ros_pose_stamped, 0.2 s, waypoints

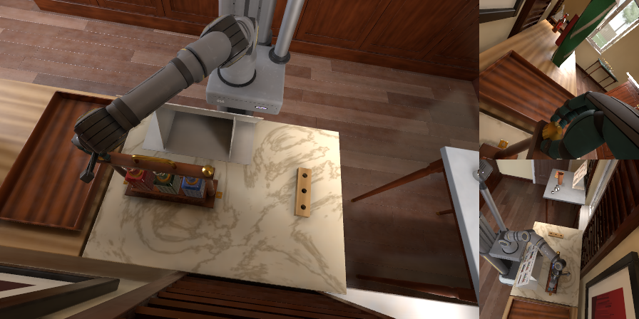R 515 -296 255, 0 0 -100, -33 -94 0, 26, tips 13 20 105, 21 58 106, 5 59 106. Base. Camera 705 44 802, -39 2 -92, -13 99 8
pose: {position: {x: 0.5153, y: -0.2961, z: 0.2547}, orientation: {x: -0.986, y: 0.166, z: 0.000, w: 0.000}}
gripper: {position: 0.0262}
thumb: {thumb_x: 0.0134, thumb_y: 0.0197, thumb_z: 0.1047}
index: {index_x: 0.0206, index_y: 0.0583, index_z: 0.1057}
middle: {middle_x: 0.0050, middle_y: 0.0587, middle_z: 0.1056}
base: {forward: 0.0000, left: 0.0000, turn_left: 0.000}

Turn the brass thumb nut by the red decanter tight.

pose: {position: {x: 0.5143, y: -0.2947, z: 0.2534}, orientation: {x: -0.993, y: -0.121, z: 0.000, w: 0.000}}
gripper: {position: 0.0351}
thumb: {thumb_x: 0.0135, thumb_y: 0.0155, thumb_z: 0.1046}
index: {index_x: 0.0205, index_y: 0.0627, index_z: 0.1057}
middle: {middle_x: 0.0050, middle_y: 0.0639, middle_z: 0.1055}
